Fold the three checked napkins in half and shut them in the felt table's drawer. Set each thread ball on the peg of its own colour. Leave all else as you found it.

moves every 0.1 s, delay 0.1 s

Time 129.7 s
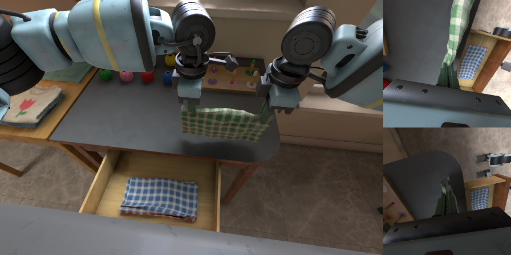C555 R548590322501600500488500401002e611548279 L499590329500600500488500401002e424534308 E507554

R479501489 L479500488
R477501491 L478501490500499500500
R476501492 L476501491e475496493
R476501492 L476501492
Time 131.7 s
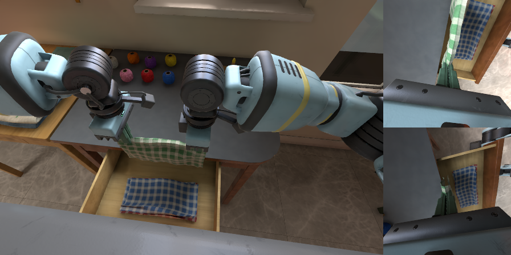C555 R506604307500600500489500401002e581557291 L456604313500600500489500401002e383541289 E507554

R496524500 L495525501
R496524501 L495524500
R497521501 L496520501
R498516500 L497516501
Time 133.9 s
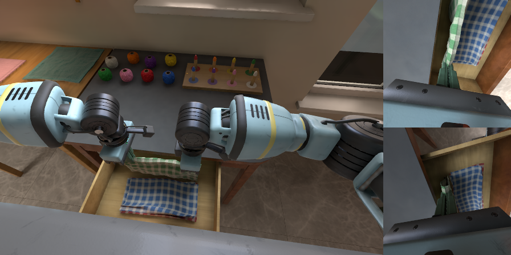C555 R502625302500600500488500401002e578567289 L453624308500600500489500401002e381550286 E507554

R499506490499500500500 L499505491
R499505490 L499505490
R500505490 L499506490
R499506491 L499506491
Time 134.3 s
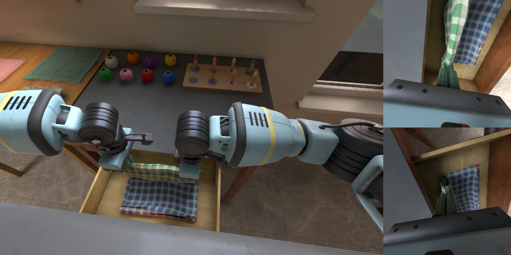C555 R502627298500600500488500401002e579569288 L452627304500600500489500401002e381551285 E507554

R499507492 L498506491
R499507491 L498507491
R499507491 L499507492
R499507492 L499507493
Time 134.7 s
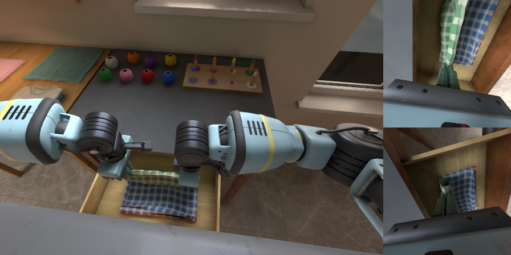C555 R501630294500600500488500401002e578572287 L452630300500600500489500401002e380553284 E507554

R499508492 L498508492
R499508492 L498508492
R499507492 L499508492e500501500
R500507492 L499507492
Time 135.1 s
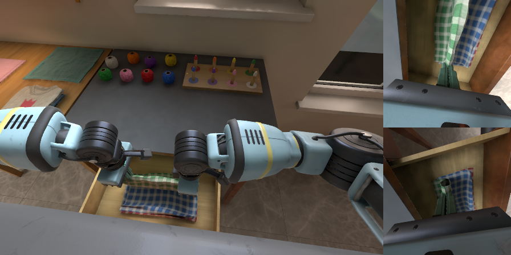C555 R501634291500600500488500401002e578574286 L451634296500600500489500401002e379555284 E507554

R500508492 L499507492
R499508492 L499508492
R499508492 L499508492
R499507492 L499507492
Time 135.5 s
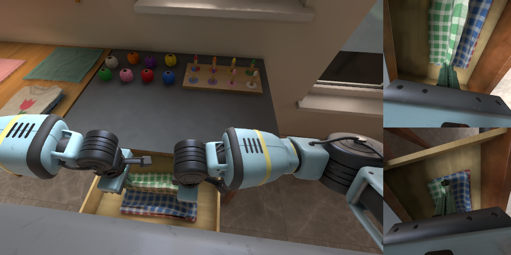C555 R500637287500600500488500401002e578576285 L451637293500600500488500401002e379556283 E507554

R499507492 L498507492
R499507491 L498508492
R499507491 L499508491
R500507491 L499507491
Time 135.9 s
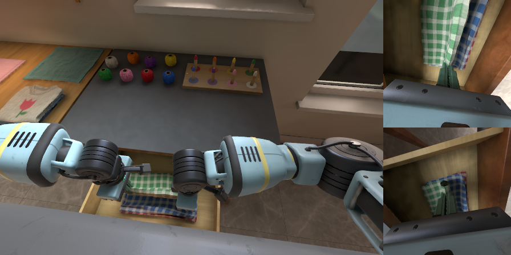C555 R500640283500600500488500401002e577579284 L451640289500600500488500401002e379558282 E507554

R500507491 L499506492
R499507491 L499506491
R499507492 L498506491
R499505493e498501500 L498506493
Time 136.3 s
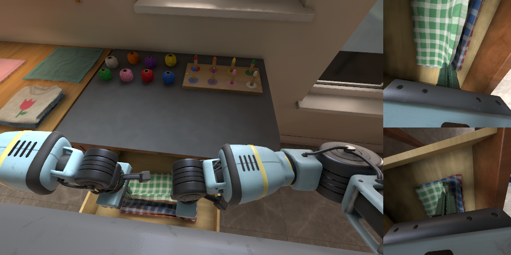C555 R500643279500600500488500401002e577581282 L450643285500600500488500401002e378560281 E507554

R500504494 L499505495
R500503496 L499503496
hold
R500500499 L499501499
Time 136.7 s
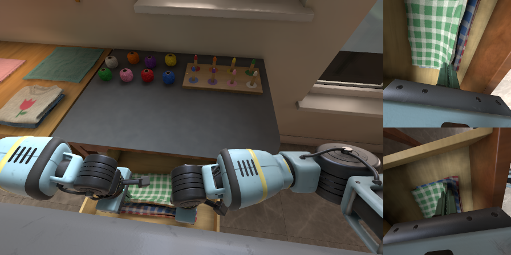C555 R499644278500600500488500401002e576581282 L450644283500600500488500401002e378561280 E507554

hold
L500500500
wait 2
R500501499 L499500499
L499501498500500501500
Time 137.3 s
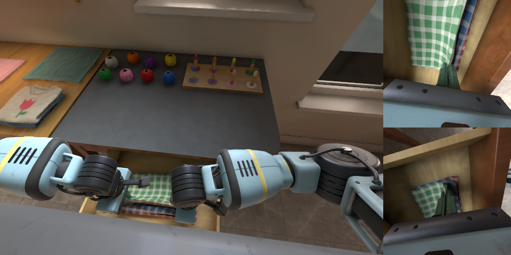C555 R499645277500600500488500401002e576582282 L450644283500600500488500401002e378561280 E507554

R500502497 L499502497
R500503496 L500503496
R500502496 L500502497
R500501497 L499501498
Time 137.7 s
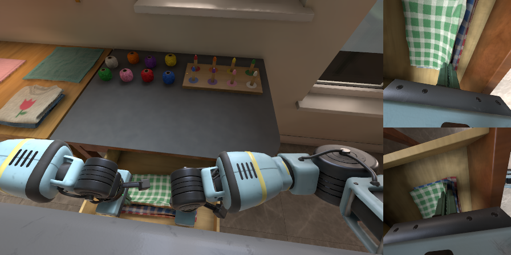C555 R499645276500600500488500401002e576582282 L450645282499600500488500401002e379562280 E507554

hold
hold
hold
R500500500500500499522 L500500500500500500522
hold
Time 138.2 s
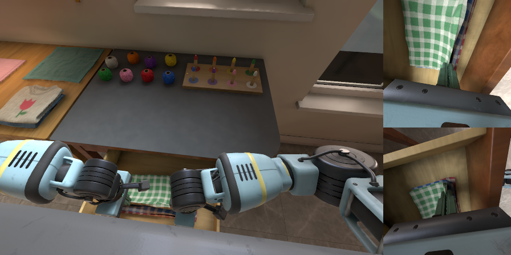C555 R499646276500600500488500401002e576582282 L450645281500600500488500401003e378562280 E507554

R500500500
hold
hold
hold
hold
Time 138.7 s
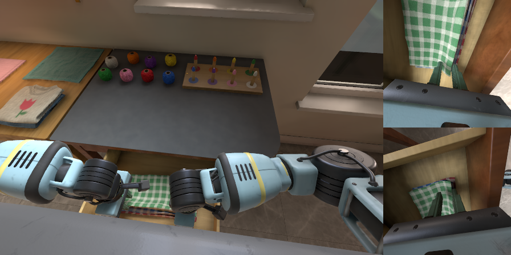C555 R499646275501600500488500401024e575582282 L450645281500600500488500401024e378562280 E507554

hold
R500499500 L500498501
R500498500 L500496501
R500496501 L500492501
R500495501 L500488501
R500493501 L499484501e497489501
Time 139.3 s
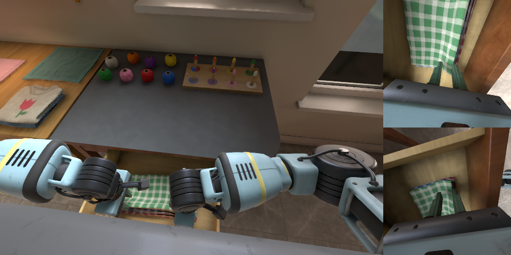C555 R499644276500600500488500401024e576582282 L450643282500600500488500401024e378561280 E507554

R500491501 L498481503500500500503
R500490501 L497481506
R500491500 L495482509500500500504
R501491500 L493484511
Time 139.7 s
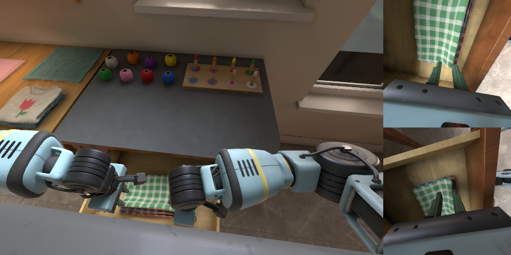C555 R499641276500600500488500401024e576580283 L449635284500600500488500401031e375555279 E507554

R501491500 L492485513500500500504
R501491501 L491486514
R502491500500500501497 L491486514500500500503
R502491500 L491486514
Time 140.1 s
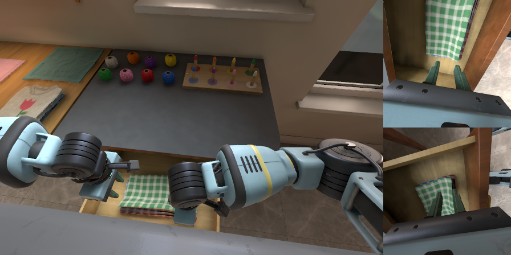C555 R499637276500600500488500401024e577579284 L445628289500600500488500401038e372551276 E507554

R503491500 L491485514500500500504
R503492499 L491485514
R504492499500500500497 L491486514500500500504
R505492499 L491486513
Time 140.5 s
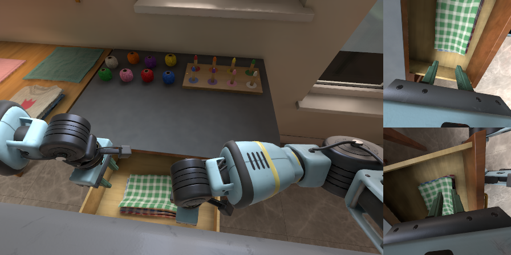C555 R501633276500600500488500401018e578577284 L441621296500600500489500401046e369547273 E507554

R505492499 L491486513500500500504
R504492499 L491486514
R504492499500500500496 L491485514500500500503
R505492498 L491485514e497490497
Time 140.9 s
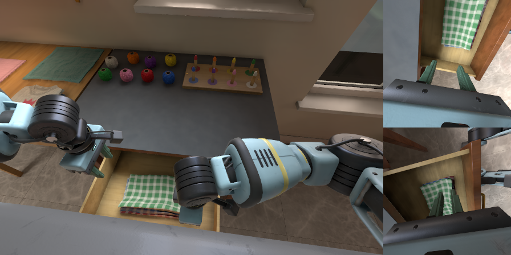C555 R503629275499600500488500401014e580575285 L437615302500600500489500401053e368544271 E507554

R505492499 L492486514500500500504
R505492499 L491486514
R505492499500500499497 L491486513
R504494499 L492488511
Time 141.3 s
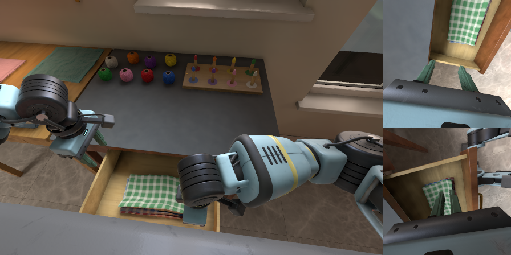C555 R505625275500600500488500401011e582574285 L433608308500600500489500401057e367541270 E507554

R503495499 L494491509500500500503
R502496499 L496494506
R501498500 L498496504
hold
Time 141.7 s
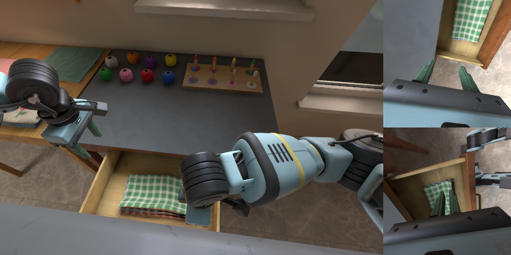C555 R506623274500600500488500401011e583573285 L430605311500600500489500401060e366540269 E507554

R500500500
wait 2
R500500499500499500503
R500500497500498500500e500497501
R499500493501497501495e499497501
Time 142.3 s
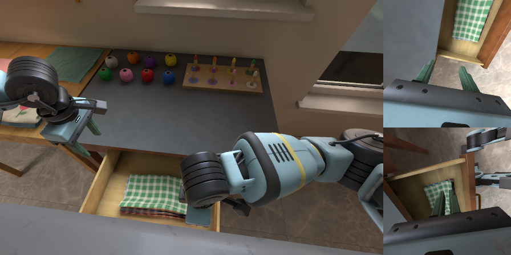C555 R506623274500600500489500401014e583572286 L430605311500600500489500401060e367540269 E507554

R499500490501496501500
R499501487501495500500
R498501484501493500500
R498501483501492500500
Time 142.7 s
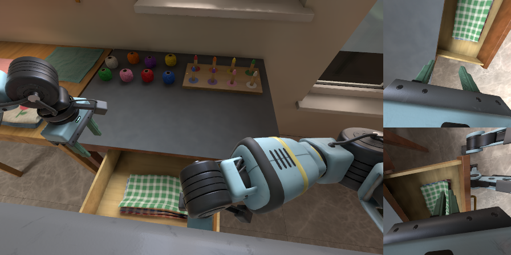C555 R506624269499600502496502400008e581573286 L430605311500600500489500401060e367540269 E507554

R499501483501493500500
R498501483502493500503
R498500483502492500503
R498500483501492500496
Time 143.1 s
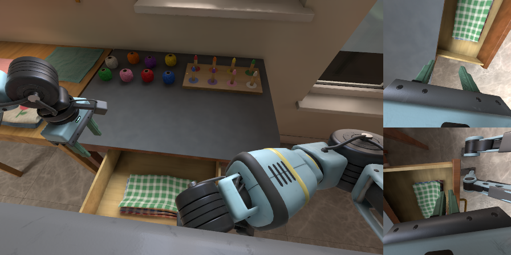C555 R505624262499600504508504400011e578574286 L430605311500600500489500401060e367540269 E507554

R498501483501493500489
R498501483501493500500
R498501483501493500500
R498502483502493500500
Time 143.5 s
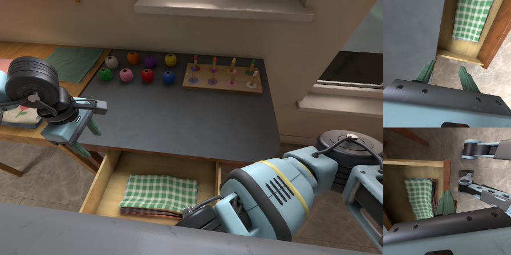C555 R504624254498600506519506402000e573576286 L430605311500600500489500401060e367540269 E507554

R499503485502494501500
R499507490503495501500
R499511495504497501500
R500514498504499501500
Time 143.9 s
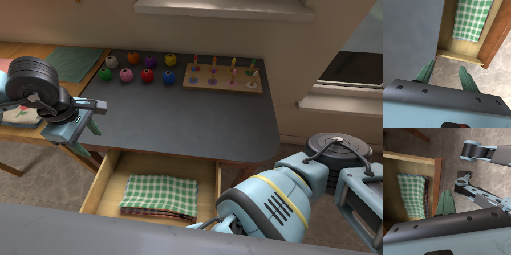C555 R504627249497599510528511404000e570578285 L430605311500600500489500401060e367540270 E507554

R500516499504500501500
R500517500505500501500
R500516502506500502500
R500514505506501502500
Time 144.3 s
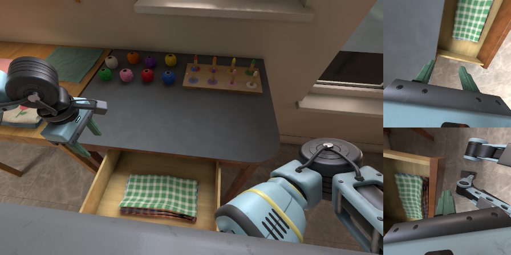C555 R504634249495598517528518406000e570581284 L430605311500600500489500401060e367540269 E507554

R501511508506501502500
R502507513508501502500e502497502
R502504517509502502500e502494503
R502502519509502502500
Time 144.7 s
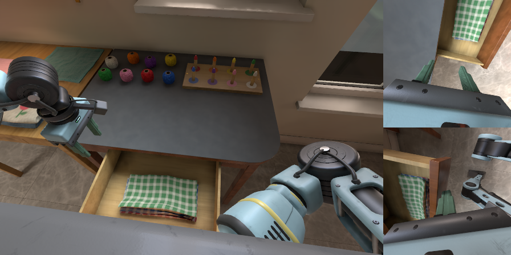C555 R504638253492596528526529408000e571580284 L430605311500600500489500401060e367540269 E507554

R503503523510503502500
R503503524510503502500
R503504524510504502500
R503504523511505501500
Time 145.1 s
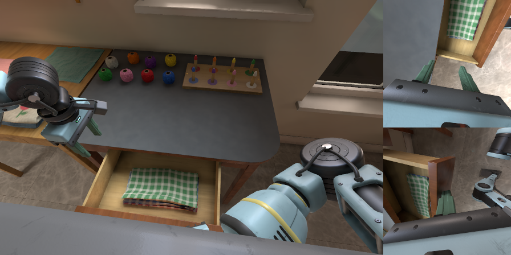C555 R505638261490590541521543412000e572579284 L430605311500600500489500401060e367540270 E507554

R503504523511505501500
R503504523510505501500
R503505523510505501500e497499501
R503505522510506500500
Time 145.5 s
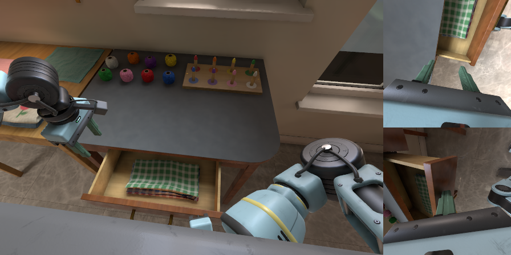C555 R506639270491583556514556419000e572580284 L430605311500600500489500401060e367540270 E507554

R503504523510506500500
R503504523510505501500
R503504523510505501500
R504504522510506501500
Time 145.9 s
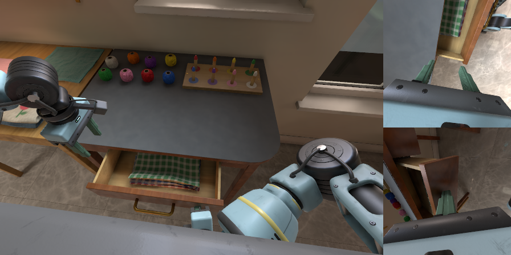C555 R507640278494573568507568427000e571580284 L430605311500600500489500401060e367540270 E507554

R504504522510506501500
R504504522509505500500e496500500
R504504522509505500500e495499501
R504504522507505500500
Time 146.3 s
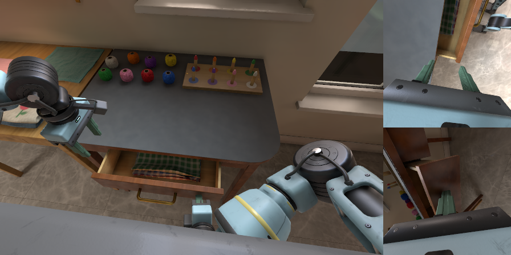C555 R508641286499562579501579438000e569581284 L430605311500600500489500401060e367540270 E507554

R504504521505504500500
R503503520504503500500
R504503521503503500500
R504503521502502500500
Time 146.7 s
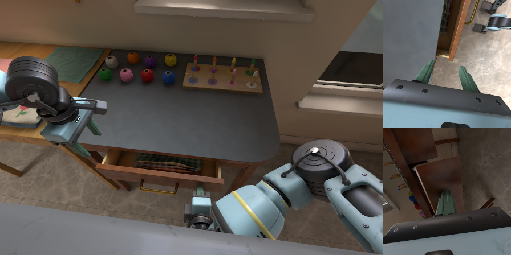C555 R509641294503555583498584445000e569581284 L430605311500600500489500401060e367540270 E507554

R504504521502502500500
R504504521503503500500e499496502
R503504521503503499500
R503504521502503499500
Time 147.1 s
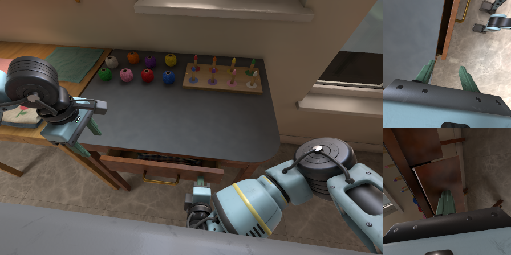C555 R510642302506551586496586449000e569579285 L430605311500600500489500401060e367540270 E507554

R503503521502503500500
R503503518
R503503515501501500500
R502503511501501500500
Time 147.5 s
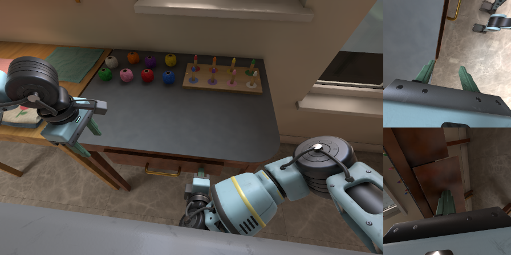C555 R510642309509548587495588452000e569579285 L430605311500600500489500401060e367540270 E507554

R502503508500501500500
hold
hold
hold
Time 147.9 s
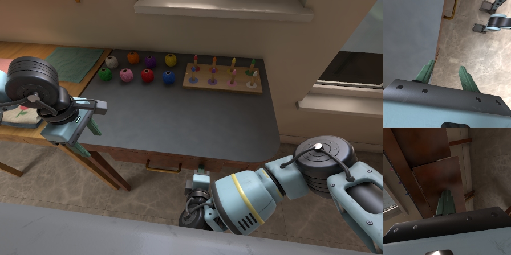C555 R511643311510547588495588454000e569579285 L430605311500600500489500401060e367540270 E507554

hold
R502502505
R502502506
R502502507
R502502507
R502502507
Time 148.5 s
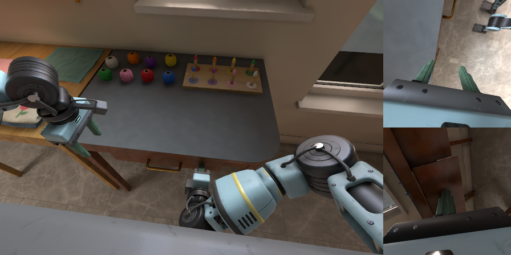C555 R511643312510547588495588453000e569579285 L430605311500600500489500401060e367540270 E507554

R502502506
R502502506
R502502507
R502502507
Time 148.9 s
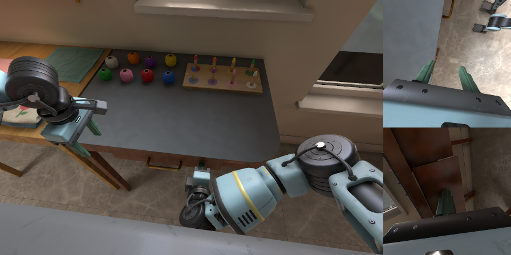C555 R511643314510547588495588453000e570578285 L430605311500600500489500401060e367540270 E507554

R502502506e499496502
R502502506
R502502506
R502502506
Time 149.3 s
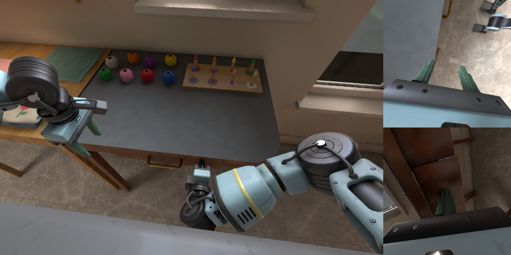C555 R511643315509547588495588453000e570577286 L430605311500600500489500401060e367540270 E507554

R502502506
R502501507
R502501506
R502501506
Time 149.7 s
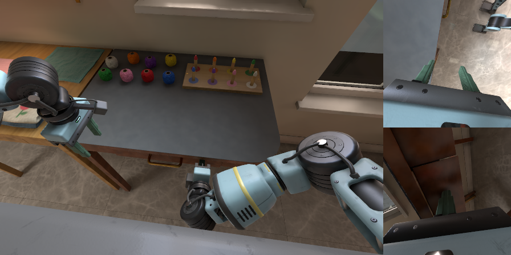C555 R511643317509547588495588453000e570577286 L430605311500600500489500401060e367540270 E507554

R501501506
R501501506
R501501506
R502501506
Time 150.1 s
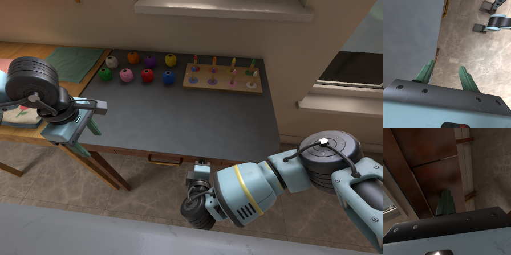C555 R511643318510547588494588453000e570576286 L430605311500600500489500401060e367540270 E507554

R502501508
R502501509
R500501501
hold
hold
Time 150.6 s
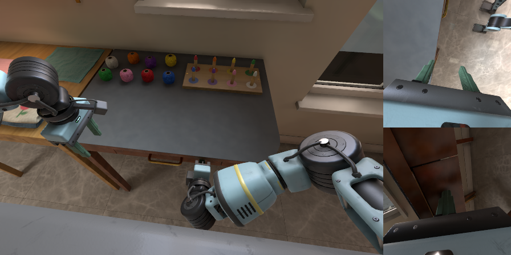C555 R511643318510547588494588453000e570577286 L430605312500600500489500401060e367540270 E507554

hold
hold
hold
R501500499 L500500500500499500500
R501500495500500500510 L499499501500497500500
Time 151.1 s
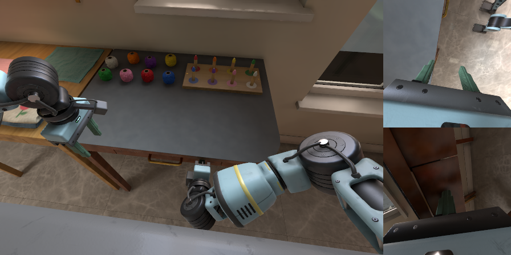C555 R512643318510547588494588453000e570577286 L430605311500600500489500401060e367540270 E507554

R501500489500500500507 L498498501501495499500
R501499484500500500509 L496497501502493498500
R501498478 L495497501502490498500
R502498474500500500504e498505497 L494496502503487498503
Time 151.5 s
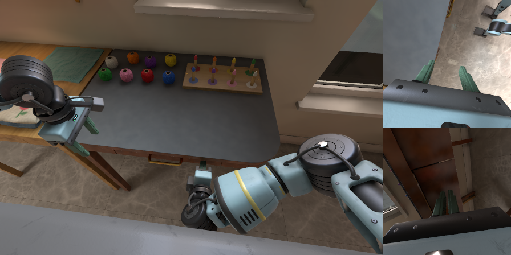C555 R512642311510547588494588453008e571579285 L429604312502600502500502400060e365540267 E507554

R506499476499500500500 L494496502503486497500
R510500479498500500503 L494496502503487497500
R517501484497500500500 L495496502502487498500
R523502488496500501503e524502495 L494495503502486498500
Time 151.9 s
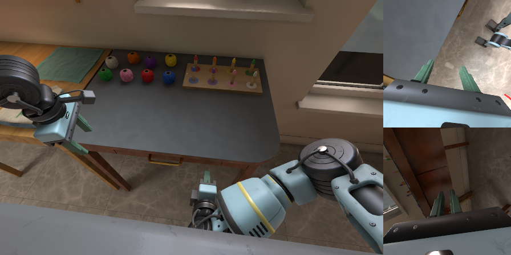C555 R517642302509550586494587451015e574580284 L426602313505600507521506402063e363540262 E507554

R525503490495501501500e532505491 L494495503503486497500
R526503490495500500504e534506487 L494495502503487497500
R526503490496500500500e535505485 L494496502503487498500
R526503490495500501503e535504483 L494496503503487498503
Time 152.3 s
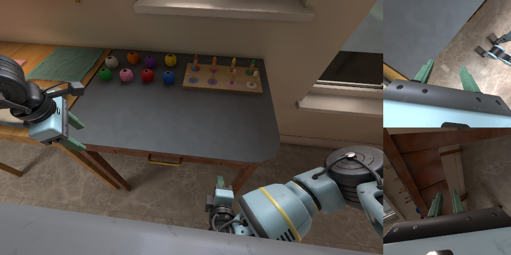C555 R528643297509556582494583444022e589582278 L423599314507599513541509409063e361540258 E507554

R526503490495500501500e535502482 L494496503503487497500
R527503490496500501503e534501480 L494495502502486497500
R526503490496500500500e534500478 L493495502502486498500
R526503490495500500504e533498477 L493496503503487498500
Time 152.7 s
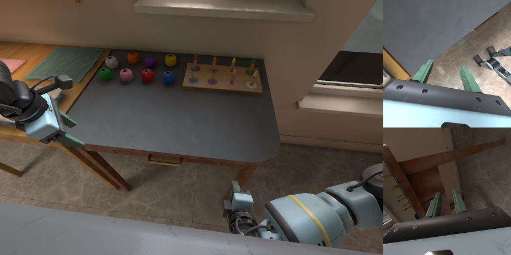C555 R540645293509562578493578438028e604582270 L420597315508598519560510421066e359539254 E507554

R526503490495500501500e530494480 L493496503503487498500
R526503490495500501503e529492480 L494496502503486497500
R526503490496500500500e528490480 L494495502503486497500
R526503490496500500503e527490478 L493495502503487498500
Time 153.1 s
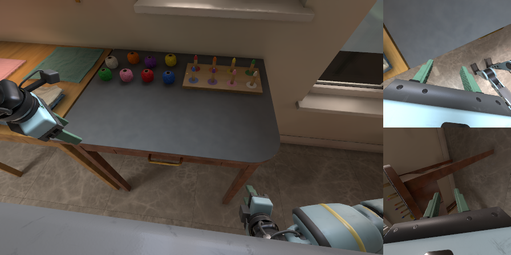C555 R552646288508568573492573433035e617579261 L417595316507597525576511436066e358539250 E507554

R526503490495500501500e526488477 L493496503502487498500
R526503490495500501503e526487476 L493496502502487497503
R527503490495500500500e524486475 L493495502503487497500
R526503489495500500504e522486474 L493495502503486498500
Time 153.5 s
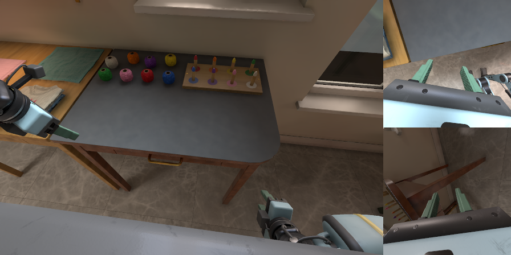C555 R563648284508573567492568427041e629573250 L414593317506595530587510452069e357539246 E507554

R526503490495500501500e520484474 L493495503503486498500
R526503490495500501503e519484472 L493496503503487498500
R526502490495500501500 L493496502502487498500
R526502490495500501503 L493495502502487497500
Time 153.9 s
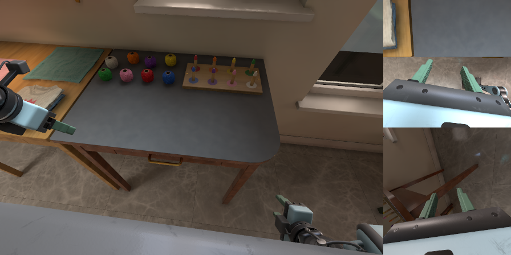C555 R575649279507579561491562422048e637566238 L411591318502594535596508472069e356539244 E507554

R526503490496500500500 L493495502503487497500
R526503489496500500504 L493496502503486498503
R526503490495500501500e511484470 L493496502503486498500
R527503490495500501503e509484469 L493495502503487498500
